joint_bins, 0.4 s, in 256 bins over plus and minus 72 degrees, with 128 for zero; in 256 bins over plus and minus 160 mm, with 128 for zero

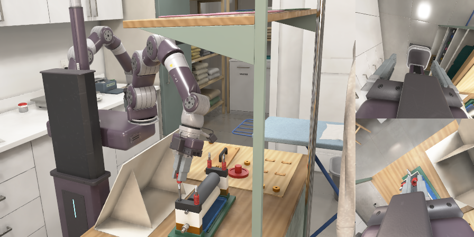R joints 123 26 28 78 -29 46 97, -259 -533 217, -34 12 -93, 35 94 -1, 16. L joints -8 23 25 97 0 35 8, 443 134 178, 0 0 -100, 0 -100 0, 94. Torso joints 771. Base. Camera -1117 -1024 693, 83 47 -28, 48 -88 -5

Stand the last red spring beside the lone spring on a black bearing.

128 129 129 128 127 127 129 0 128 128 128 128 128 128 128 255 128 128 128 128
